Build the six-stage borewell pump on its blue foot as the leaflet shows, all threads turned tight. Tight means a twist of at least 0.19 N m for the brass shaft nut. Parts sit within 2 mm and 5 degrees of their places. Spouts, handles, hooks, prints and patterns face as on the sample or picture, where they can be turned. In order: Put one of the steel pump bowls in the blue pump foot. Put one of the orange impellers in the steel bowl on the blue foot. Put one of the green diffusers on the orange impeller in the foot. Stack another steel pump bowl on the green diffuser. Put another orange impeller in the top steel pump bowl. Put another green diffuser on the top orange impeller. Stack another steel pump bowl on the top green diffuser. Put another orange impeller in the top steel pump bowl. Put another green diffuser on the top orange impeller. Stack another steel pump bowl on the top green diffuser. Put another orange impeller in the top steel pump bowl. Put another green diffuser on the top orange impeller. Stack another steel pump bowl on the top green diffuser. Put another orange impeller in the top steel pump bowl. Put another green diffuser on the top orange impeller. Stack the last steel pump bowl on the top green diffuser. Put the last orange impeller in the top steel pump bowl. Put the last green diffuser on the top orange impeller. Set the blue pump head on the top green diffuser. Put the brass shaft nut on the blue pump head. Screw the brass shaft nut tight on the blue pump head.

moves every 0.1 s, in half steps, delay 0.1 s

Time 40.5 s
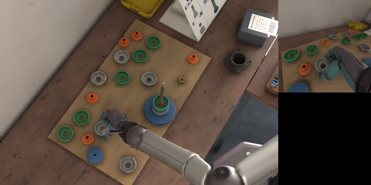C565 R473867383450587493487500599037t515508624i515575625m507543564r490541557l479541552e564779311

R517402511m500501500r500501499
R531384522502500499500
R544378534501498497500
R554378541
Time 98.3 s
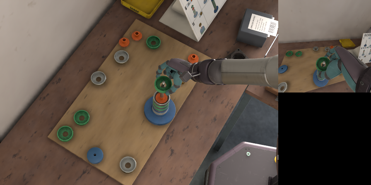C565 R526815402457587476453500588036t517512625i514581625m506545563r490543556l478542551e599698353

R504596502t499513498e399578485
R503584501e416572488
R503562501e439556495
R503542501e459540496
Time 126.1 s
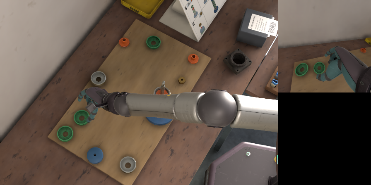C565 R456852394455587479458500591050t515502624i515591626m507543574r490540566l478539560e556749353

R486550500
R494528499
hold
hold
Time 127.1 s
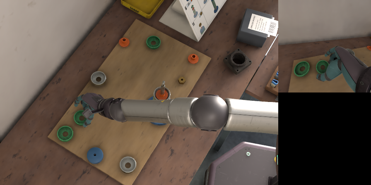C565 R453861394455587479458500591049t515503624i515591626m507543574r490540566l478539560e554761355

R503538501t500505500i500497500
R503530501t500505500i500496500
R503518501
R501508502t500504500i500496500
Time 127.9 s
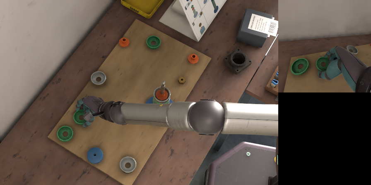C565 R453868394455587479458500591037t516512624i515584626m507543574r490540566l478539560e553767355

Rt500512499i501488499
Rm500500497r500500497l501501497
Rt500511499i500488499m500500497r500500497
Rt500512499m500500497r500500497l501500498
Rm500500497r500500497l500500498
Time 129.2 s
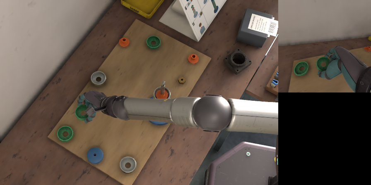C565 R457855394454587479458500591034t515514625i515582625m507544564r490541557l478541552e555754352

R593394506m500501499r500502499
R598398507
R601400508
R603402507
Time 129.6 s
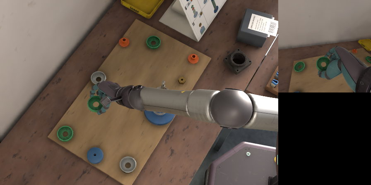C565 R471837395454587479458499591035t515514625i515582625m507545563r490543556l478542551e564733347

R604404508
R604406508
R606408509
R609412512
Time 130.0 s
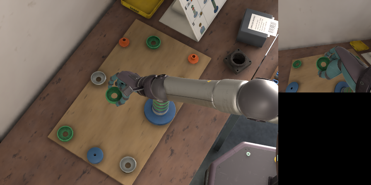C565 R488820396454586479458499591035t515514625i515582625m507545562r490543556l478542551e577715346

R613418515
R617430518e607426521
R621442521e603436518
R614464521e586452510
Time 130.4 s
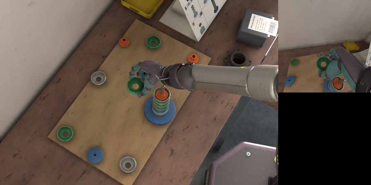C565 R506806398454587479458499591035t515514625i515582625m507545562r490543556l478542551e594701348

R600484518e563470504
R575500513e537484497
R550506507e517494496
Re505498497
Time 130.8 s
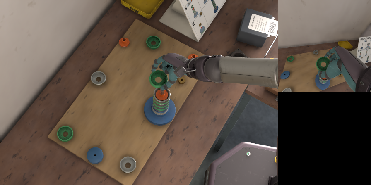C565 R523802401454587479458500591035t515514625i515582625m507545562r490543556l478542551e606694349

R514502503
hold
hold
hold
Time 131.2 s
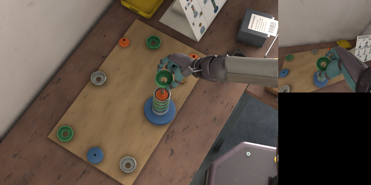C565 R527803402455587479458500591035t515514625i515582625m507545562r490543556l478542551e607694348

R501520502
R501544502
R501576502e408552465
R500596500e387572459
R503600501e386582462
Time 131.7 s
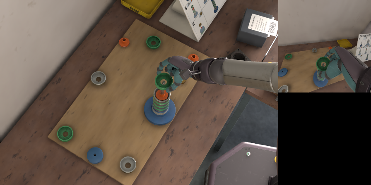C565 R526809402455587479458500591035t515514625i515582625m507545562r490543556l478542551e599698346

R503592501e401580469
R504568502e429564480
R503546501e453546488
R503528501e471530493
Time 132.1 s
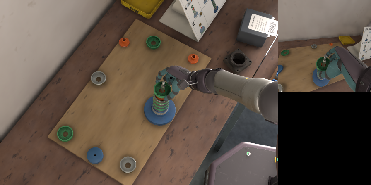C565 R526825402455587479458500591035t515514625i515582625m507545562r490543556l478542551e582711340

R503522501e479522497
R503516501e484518498
R501514502e487514499
Re492508498
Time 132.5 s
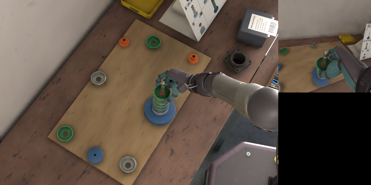C565 R526829402455587479458500591035t515514625i515582625m507545562r490543556l478542551e578715339

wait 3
R503502501t500506500i501494500
Rt499500500i500499500
R503500501t500498500i500502500
R504498502t500496500i500504500
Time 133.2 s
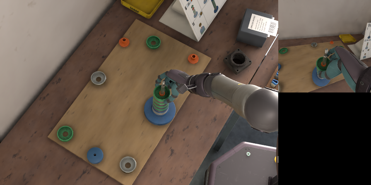C565 R526830402455587479458500591037t515512625i515583626m507545562r490543556l478542551e577716339

R513492506t500489500i500510500m500499503r500499502l500499501
R525482512m500499506r500500504l501497503
R534458516t500494500i500504500r500499505l501498505
R534434516499500498500m500500506r500497505l500499503e565438522
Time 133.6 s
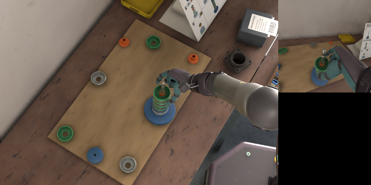C565 R528829403455587479458500591051t515503625i515592626m507544567r490543559l478540553e578715340

R514410503501500497500m500500506r500497504l500500502
R487396484502500496500m500499505r500498503l500500502
R458402458502500496500r500500502
R441420436502500496500r500500502l501500502
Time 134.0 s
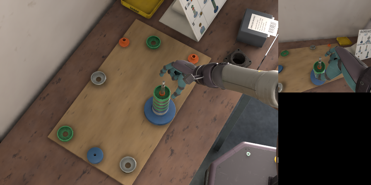C565 R530814402456587480458500591050t515502625i515591626m507544573r490540564l478539556e591703342

R432458415502500496500l501500502
R432494401r500500502
R438532395m500500501l500500502
R443558396
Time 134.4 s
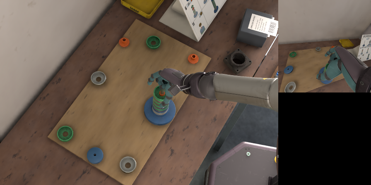C565 R518808388458589481458500591050t515502625i515591626m507543574r490540566l479539559e601698337

R450576402
R454588408499500503500
R458596415e445604395
R462600420498500504500e452612402
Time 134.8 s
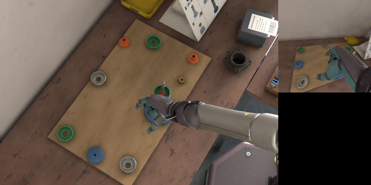C565 R509821372458589481458500591050t515502625i515591626m507543575r490540566l478539560e592710320

R461604423e459616409
R463608426498500504500
R465610429498498504500
R469612434
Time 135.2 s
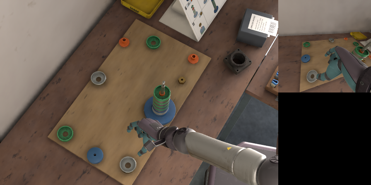C565 R502839358456588480458500591050t515502625i515591626m507543575r490540566l478539560e584729304

R475604447
R483592463499500503500
R491570479
R498548489
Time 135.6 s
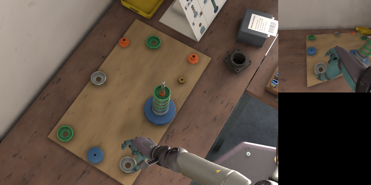C565 R498856349455587479457500590050t515502625i515591626m507543575r490540566l478539560e581749295

R501524497
hold
hold
hold
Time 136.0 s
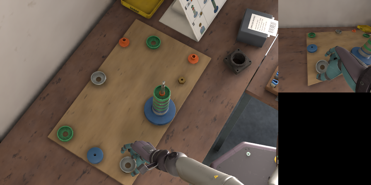C565 R497861348455587479457500590050t515502625i515591626m507543575r490540566l478539560e581756293

R503514501t500503500i500496500
R503528501
R503536501i500496500
R501534502t500503500i500496500
R501524502i500496500
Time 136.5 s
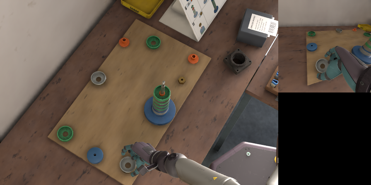C565 R497864348455587479457500590046t515505625i515588626m507543575r490540566l478539560e580759292

Rt500503500i500496500
Rt500503500i500496500
R503500501i500496500
Rt500503500i500496500
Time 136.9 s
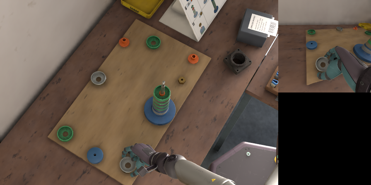C565 R497868348455587479457500591040t515508625i515582626m507543575r490540566l478539560e580763292

Ri500495500
Rt500499500i500499500
Rt500504500i501495500m500500499r500501499l500500499
Rt500509499i501491499m500500497r500500497l501500497
Rt500512499i501489498
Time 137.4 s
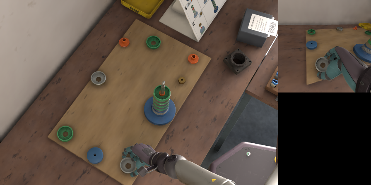C565 R497868348455587479457500590038t515509625i515580626m507543574r490540566l478539559e580763292

Rm500500497r500500497l501501497
Rt501513499i501488498m500500497r500500497l501501497
R501490502i501488499m500500497r500500497
R502476503m500500497r500500497l500500498
R504448507
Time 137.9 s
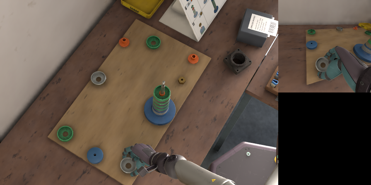C565 R497868348455587479457500590036t515510624i515579625m507543569r490540561l479540555e580763292

R510416515m500500497r500501497l500500498
R517390529e513392527
R527378545m500500497r500501498l500501498e516380539
R535378561e518374553
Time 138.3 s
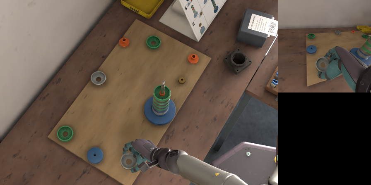C565 R498856350455587479457500590036t515510624i515579625m507543566r490541558l479540553e581751294

R541382569m500501498r499501498e521374565
R545384576e526378572
R547388579e533382579
R548390581m500501499r500502499l500501499e540384586
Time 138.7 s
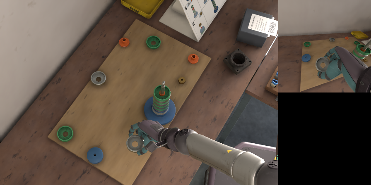C565 R504836361455587479458500591037t515510624i515579625m507544564r490541557l478541552e585730304

R547392582e551388596
R547392586e559392605
R548396588e568398611
R553404595e574408616
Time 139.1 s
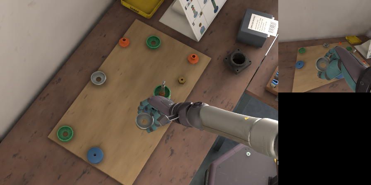C565 R512818374455587479458500591037t515510624i515579625m507545563r490543556l478542551e592710319

R554418601e575422621
R554438603e565442613
R550462598e545462597
R542484582e525480570
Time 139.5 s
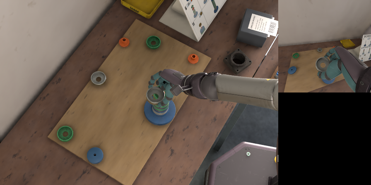C565 R520804391455587479458500591037t515510624i515579625m507545563r490543556l478542551e604696339

R531498558e504494543
R520504535e497500521
Re496502508
R506502506
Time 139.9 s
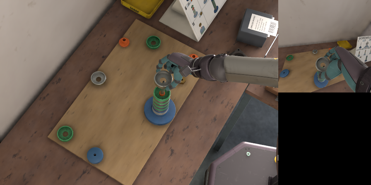C565 R526802402455587479457500590037t515510624i515579625m507545563r490543556l478542551e607694348

hold
hold
hold
R503518501
R503540501
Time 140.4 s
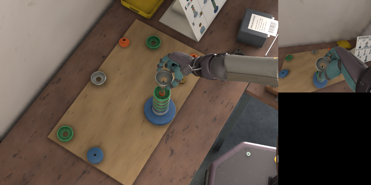C565 R526803403455587479458500591037t515510624i515579625m507545563r490543556l478542551e607694348

R502570499
R502590499e393568461
R503596501e391578462
R503586501e405576469
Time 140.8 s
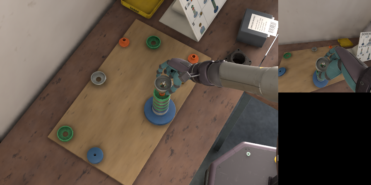C565 R526815403455587479457500590037t515510624i515579625m507545563r490543556l478542551e595701344

R503562501e432558480
R503540501e456540488
R503522501e474524493
R503514501e486516497
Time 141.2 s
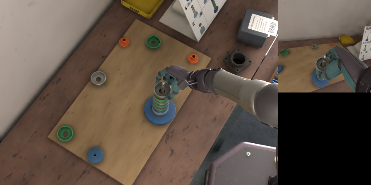C565 R526825403455587479457500591037t515510624i515579625m507545563r490543556l478542551e582711340

R503508501e492510498
R503506501e494506499
Re497504499
hold
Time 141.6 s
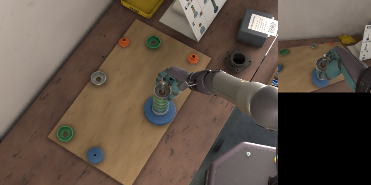C565 R526827402455587479457500590037t515510624i515579625m507545563r490543556l478542551e580713339

hold
R503500501t501506500i500494500
R503502501t499500500i500499500
R503500501t500498500i500502500
R504498502t500496500i500504500
R517492508t500491500i500512500m500499503r500499502l500499501
R532486515m500499507r500496504l501497503
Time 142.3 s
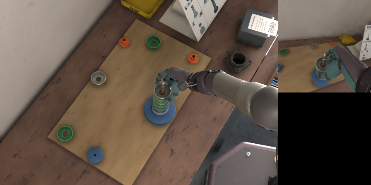C565 R527827402455587479457500590042t515507624i515583626m507545563r490543556l478542551e580714339

R550480525t500496500i500507500m500498507r500499505l500499504
R559478528i500501500m500499507r500499503l500499503e522474526
R548482521t500501500m500500505r500501505l501499506e516480521
Re509490511
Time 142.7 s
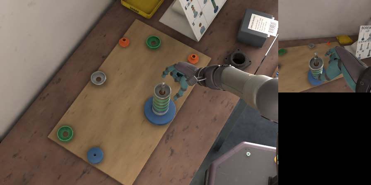C565 R534824406455587479458500591051t515501624i515592626m507543572r490541561l478540555e582710342

R511496505
Rr500500502
hold
Rr500499501
R503500508t500512500i500490500r500499501
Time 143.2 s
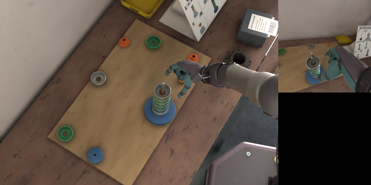C565 R536823407455587479457500591051t515502624i515592626m507544574r490541565l479539559e584709344

R504506521500504500500
R505516547500508500500t500511500i500490500
R501528578500512500500t500510500i500489500e455538544
R489538600498516501500t500509500i500489500e442554557
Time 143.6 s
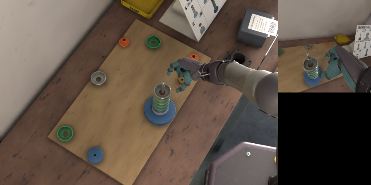C565 R536825412454587480460500592034t515513625i515581626m507544574r490540566l479539559e582710346

R474544613498520501500t500508500i500494500e439564564
R456546615500522500500t500500499i501496499e445566565
R441546613500522500500t500504499i501491498m500500499r500500499l500501499e451566564
R427544608500522500500t500500499i500497500m500500501r499500500l500501500
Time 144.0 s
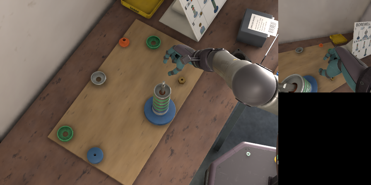C565 R531832430452587485470500595022t515521624i515571625m507544574r490540566l479539559e572720356

R421542605500522500500t500505500i500495500m500500499r500500499
R417542603502524499500t499501501i499503501m500500501r500500501l500500501
R415542599503524501500t500503500i500498499r501500500
R413542598501522502500t500499500i500503500r500500501
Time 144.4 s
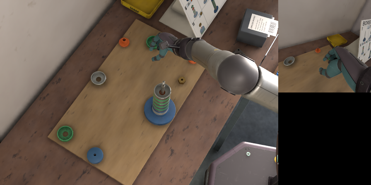C565 R517840448451587491483501598017t515524624i515568625m507544574r490540566l479539559e566730368

R412542596501522502500
R415544597500522500500
R416548594500522500500
R425554586501520502500
